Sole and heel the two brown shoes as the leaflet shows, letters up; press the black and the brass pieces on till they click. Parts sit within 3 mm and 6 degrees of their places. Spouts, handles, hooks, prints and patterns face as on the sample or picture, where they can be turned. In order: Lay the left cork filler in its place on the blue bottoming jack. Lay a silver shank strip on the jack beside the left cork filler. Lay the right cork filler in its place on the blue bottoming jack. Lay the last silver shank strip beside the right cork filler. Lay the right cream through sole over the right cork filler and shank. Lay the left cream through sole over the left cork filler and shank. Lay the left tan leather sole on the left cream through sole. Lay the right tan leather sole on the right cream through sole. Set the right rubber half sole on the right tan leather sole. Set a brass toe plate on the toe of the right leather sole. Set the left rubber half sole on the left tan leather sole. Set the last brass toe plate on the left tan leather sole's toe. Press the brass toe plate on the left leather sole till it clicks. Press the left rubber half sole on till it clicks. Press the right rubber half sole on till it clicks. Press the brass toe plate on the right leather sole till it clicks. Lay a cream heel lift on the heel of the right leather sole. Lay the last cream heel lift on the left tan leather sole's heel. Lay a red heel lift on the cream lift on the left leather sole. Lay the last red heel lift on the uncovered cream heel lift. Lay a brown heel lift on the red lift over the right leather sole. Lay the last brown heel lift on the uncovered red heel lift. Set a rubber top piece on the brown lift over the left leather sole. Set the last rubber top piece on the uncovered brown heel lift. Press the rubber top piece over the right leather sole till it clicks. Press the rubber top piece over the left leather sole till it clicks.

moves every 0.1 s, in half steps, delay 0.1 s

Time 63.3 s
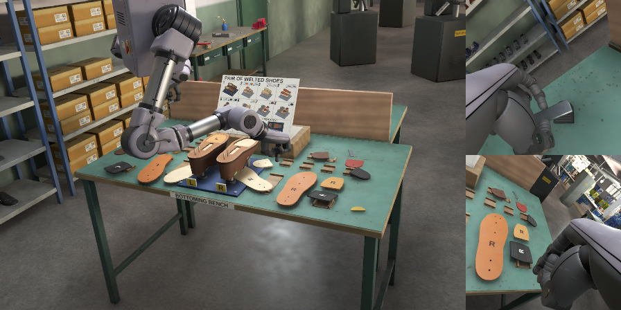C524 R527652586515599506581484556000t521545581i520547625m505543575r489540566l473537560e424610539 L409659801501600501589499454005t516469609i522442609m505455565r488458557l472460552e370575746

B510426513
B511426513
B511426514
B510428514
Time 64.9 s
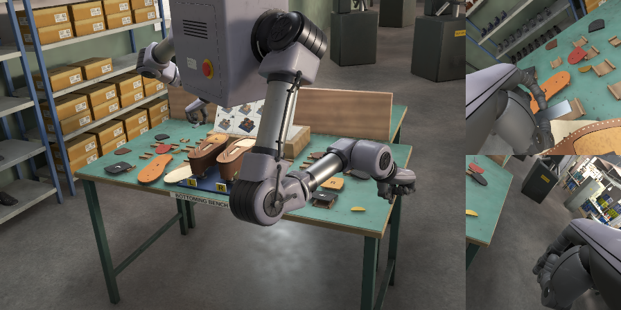C524 R596652508514599508573484567000t521545581i520547625m505543575r489540566l473537560e502609446 L448659704501600501595499468005t516469609i522442609m505455565r488458557l472460552e419575643

B504468506
B503473505
B503479504
B502486502
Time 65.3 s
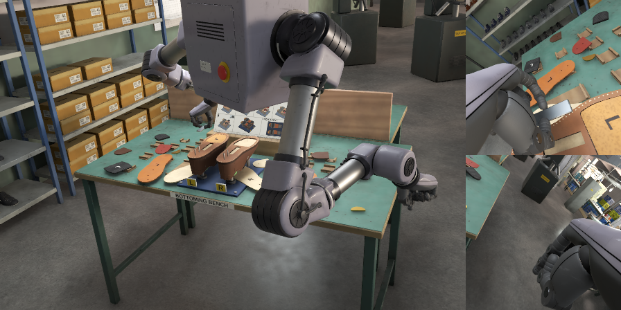C524 R605652498514599508571484568000t521545581i520547625m505543575r489540566l473537560e515609433 L455659692501600501595499469005t516469609i522442609m505455565r488458557l472460552e427575629

B501491502
hold
hold
hold
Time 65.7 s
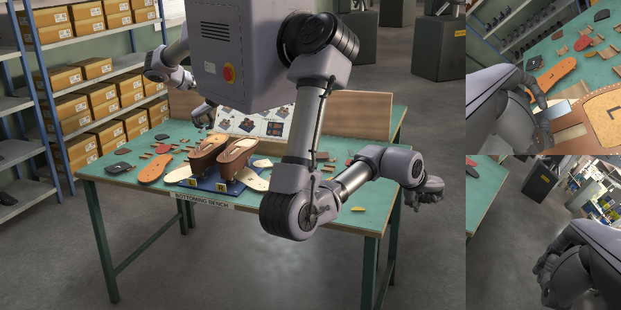C524 R607652497514599508571484569000t521545581i520547625m505543575r489540566l473537560e516609431 L455659690501600501595499470005t516469609i522442609m505455565r488458557l472460552e428575626

hold
hold
L502514496
L506530490
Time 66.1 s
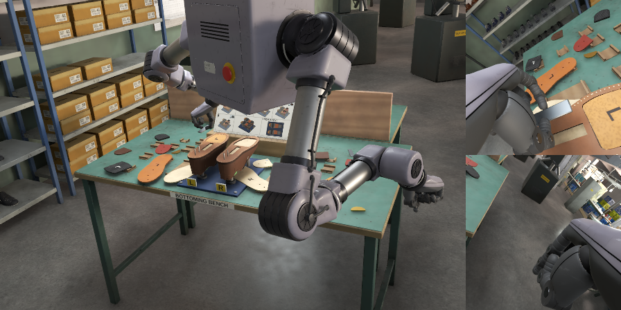C524 R607652498514599508571484569000t521545581i520547625m505543575r489540566l473537560e516609431 L455660690501600501595499470005t516469609i522442609m505455565r488458557l472460552e428577625

L509548484
L509556484
L506552490
L504542496500500500500
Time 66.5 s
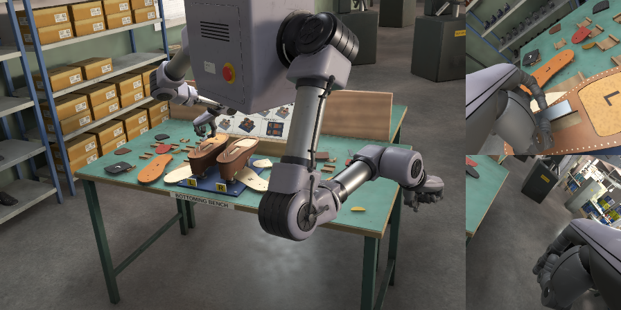C524 R607652497514599508571484569000t521545581i520547625m505543575r489540566l473537560e516610432 L457671687501600501595499470005t516469609i522442609m505455565r488458557l472460552e434593617

L502522500
L500506500
hold
hold
hold
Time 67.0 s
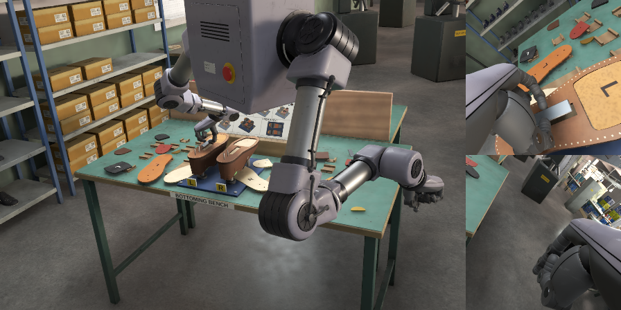C524 R607652497514599508571484569000t521545581i520547625m505543575r489540566l473537560e516609431 L457674687501600501595499470005t516469609i522442609m505455565r488458557l472460552e436596615

hold
L500506500
L502512500502500500500
L502516500
L500518500502502498500
L500514500
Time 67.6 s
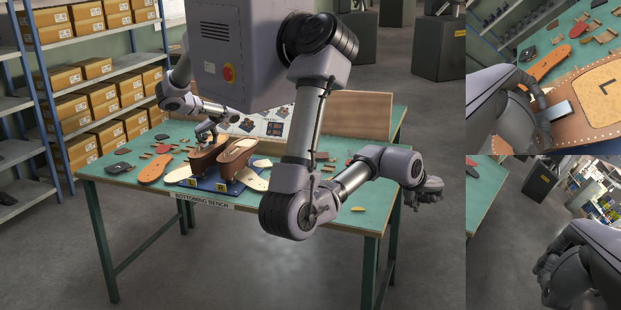C524 R607652497514599508571484569000t521545581i520547625m505543575r489540566l473537560e516609431 L457676687501600502595499470005t516469609i522442609m505455565r488458557l472460552e437598614

L500510500
hold
hold
hold
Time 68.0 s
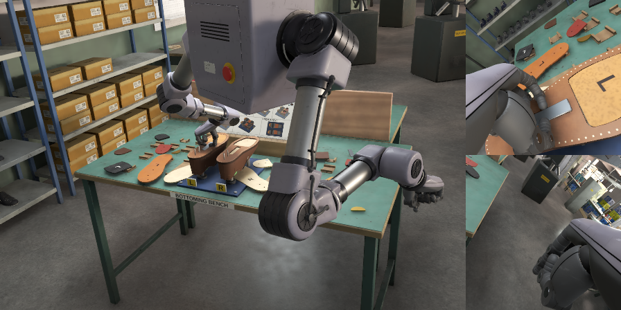C524 R607652497514599508571484569000t521545581i520547625m505543575r489540566l473537560e516609431 L457678687502600502595499469005t516469608i522441610m505455565r488458557l472460552e438600613

Lt501497499i500502499
Lt500500499i500501500
Lt500501500i500499500
hold
Lt500502500i500498500
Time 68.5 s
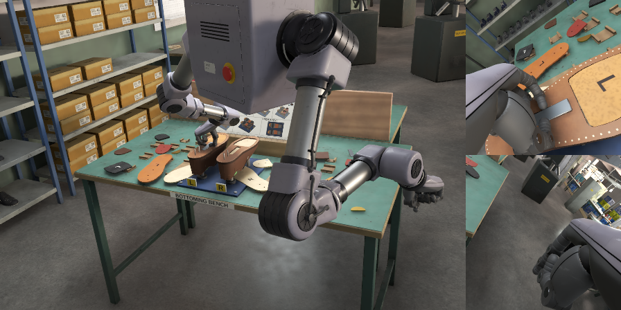C524 R607652497514599508571484569000t521545581i520547625m505543575r489540566l473537560e516609431 L457678687502600502595499469006t516469608i522441610m505455565r488458557l472460552e438600613

Lt500502500i500498500
Lt500505500i501493500
Lt500505500i501490500m500501504r500501504l500501504
Li501490500m500500506r500501505
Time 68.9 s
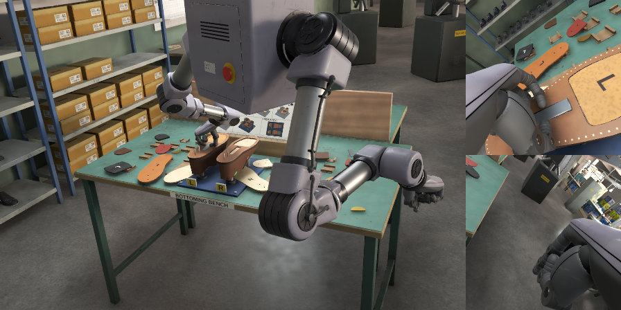C524 R607652497514599508571484569000t521545581i520547625m505543575r489540566l473537560e516609431 L457678687502600502595499469013t516473608i523435609m505456565r488458558l472461553e438600613

Lt500501500i501493500m500500506r500501506l500501505
L502500498m500500505r500501505l500501504
L506496496m500501504r500501504
L510494494i500502500
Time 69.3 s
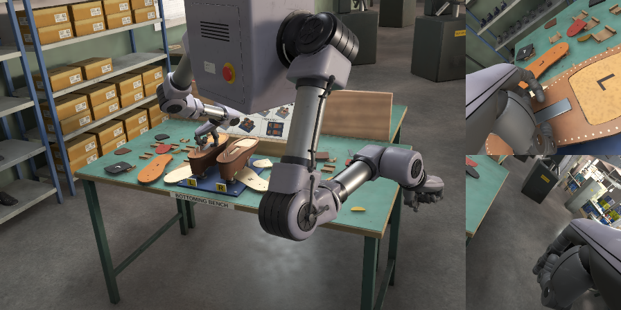C524 R607652497514599508571484569000t521545581i520547625m505543575r489540566l473537560e516609431 L458678687502600502595499469017t516475608i523428609m505456572r489460564l473462558e438600613

L510496496i500504500l500500501
L508500498
hold
L494500502
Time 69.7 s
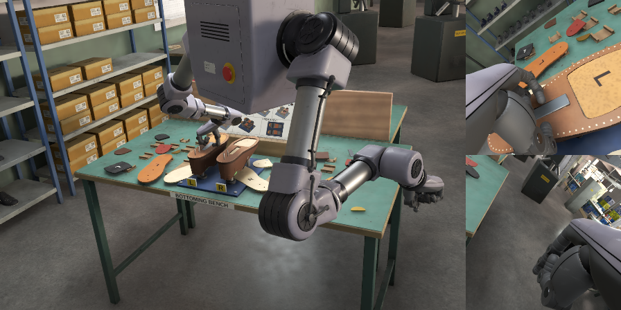C524 R607652497514599508571484569000t521545581i520547625m505543575r489540566l473537560e516609431 L460677686502600502595499469015t516475608i523432609m505457574r489460566l473462559e439600613

L484500507
L479500511
L481500511
L486500507
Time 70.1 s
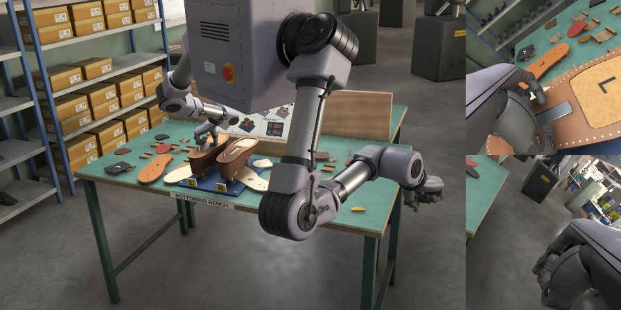C524 R607652497514599508571484569000t521545581i520547625m505543575r489540566l473537560e516609431 L456677688502600502595499469015t516475608i523432609m505457574r489460566l473462559e438599614

hold
L500494500
L502488498
L500480494
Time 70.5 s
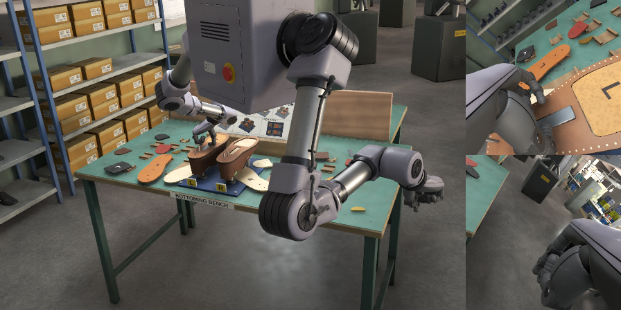C524 R607652497514599508571484569000t521545581i520547625m505543575r489540566l473537560e516609431 L455677688502600502595499469015t516475608i523432609m505457574r489460566l473462559e437598614

L499472486
L499468478
L497468472
L497470470
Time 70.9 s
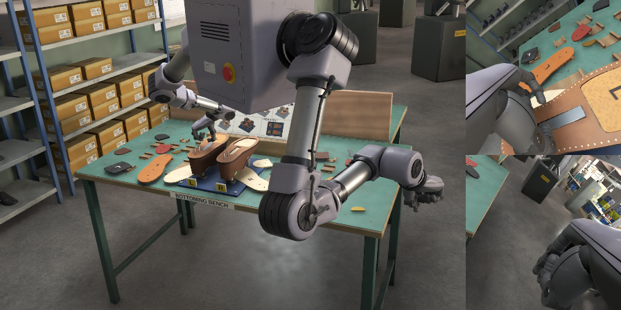C524 R607652497514599508571484569000t521545581i520547625m505543575r489540566l473537560e516609431 L455671685502600503595499469015t516474608i523432609m505457574r489460566l473462559e431591616

L499474476
L501482484
L500492492
hold
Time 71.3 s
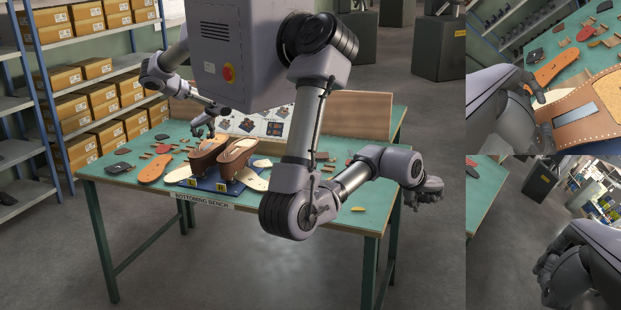C524 R607652497514599508571484569000t521545581i520547625m505543575r489540566l473537560e516609431 L455666680502600503595499469015t516474608i523432609m505457574r489460566l473462559e425580620

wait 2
Lt503498501i500497503m500500501
Lt524485503i502479508m500501515r500501507l500501501
Lt543466496i504452505m500471545r500492533l501501514
Lt545449482i506435489m500419545r497451553l496478540
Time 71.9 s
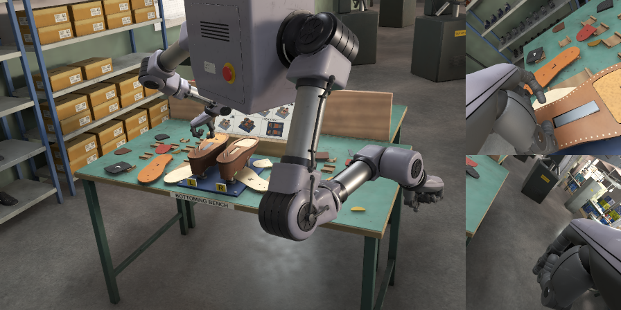C524 R607652497514599508571484569000t521545581i520547625m505543575r489540566l473537560e516609431 L455666680502600502595499469015t522472610i523426613m505458578r489461567l473462560e425579620

Lt523441468i506448480m500398515r492407533l487433537
Lt499452469i503476486m500421487r492407501l483418511
Lt489472481i501491492l487438487
Lt493492495i500501501m500492494l494474484
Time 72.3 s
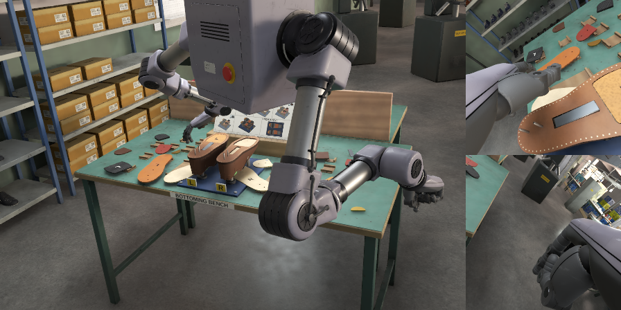C524 R607652497514599508571484569000t521545581i520547625m505543575r489540566l473537560e516609431 L455666680502600502595499469031t564404579i530361601m505356611r481369610l459393598e425579620

Lt497506506i497522518m500520512r501505504l499495496
Lt493521512i494554529m500568515r504543518l504517511
Lt482534511i492579523m500597483r508587500l513561512
Lt470544502i493571507m500579457r507587463l516578481
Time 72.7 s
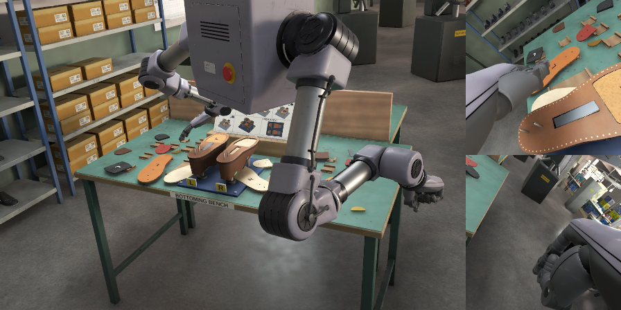C524 R607652497514599508571484569000t521545581i520547625m505543575r489540566l473537560e516609431 L455666680502600502595499469000t555411585i526394624m505398625r483387618l459391596e425579620

Lt471537495m500537456r504554447l512559462
Lt480524492m500508478l504524464
Lt490511495m500502493r500502486
Lt493504496m500500495l500501494
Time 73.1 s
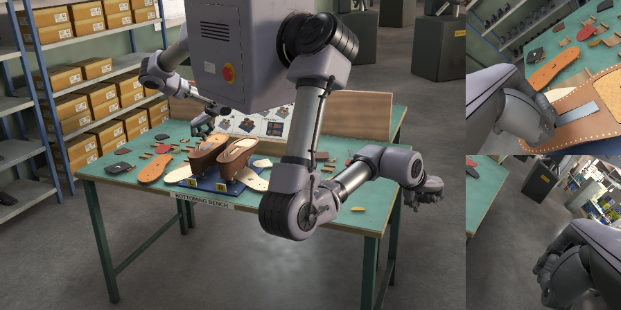C524 R607652497514599508571484569000t521545581i520547625m505543575r489540566l473537560e516609431 L455666680502600502595499469000t531451587i520460622m505456579r489460570l473462567e425579620

L504502510502500504500t494503495i501488505l500500496
L511504525504500510500t494504496r500500499
L522508541505500518500t494504495i501487505
L532510555505500526500t494505496
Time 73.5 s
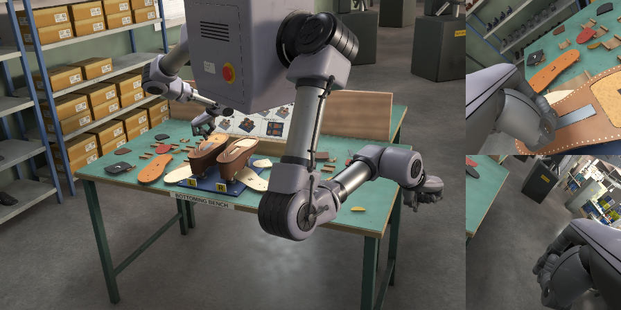C524 R607652497514599508571484569000t521545581i520547625m505543575r489540566l473537560e516610431 L456666682499600503595502469000t530453586i520464620m505456574r489460567l473462560e428586618

L537512562505498528500t495505495
L538512558507498528500t495506496i501485506
L526516541507500522500t495506495
L513524519t496505497i501484506
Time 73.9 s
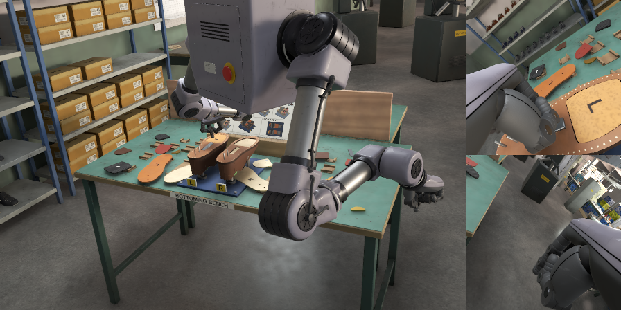C524 R607652497514599508571484569000t521545581i520547625m505543575r489540566l473537560e516610432 L463669696478597507593523471000t531455585i519464620m505456574r489460566l473462560e459608616

L502528504502502504500
L498524500t496504497
L500516500t498501497i500494502
L498508498t498500498i500497501
